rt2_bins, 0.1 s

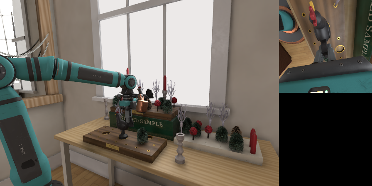R 479 -115 159, 0 0 -100, 99 13 0, 14. Camera -162 -694 445, 78 60 -15, 61 -79 -2

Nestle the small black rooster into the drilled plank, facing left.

0 128 128 127 128 128 128 240
